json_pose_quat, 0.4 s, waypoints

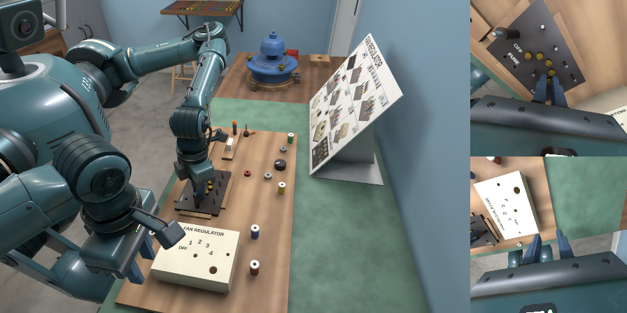R 362 -241 142, 0 0 -100, 0 -100 0, 30. L 367 12 33, -1 -1 -100, 67 -74 1, 10. Base. Camera 560 -424 548, -17 74 -65, 98 20 -3
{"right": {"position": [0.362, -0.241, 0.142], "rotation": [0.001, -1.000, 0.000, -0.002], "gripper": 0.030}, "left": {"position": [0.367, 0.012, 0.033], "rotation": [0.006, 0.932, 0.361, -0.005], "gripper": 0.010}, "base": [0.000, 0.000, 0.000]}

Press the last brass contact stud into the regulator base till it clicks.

{"right": {"position": [0.362, -0.240, 0.142], "rotation": [0.000, -1.000, 0.000, 0.000]}, "left": {"rotation": [0.006, 0.932, 0.361, -0.007], "gripper": 0.000}}
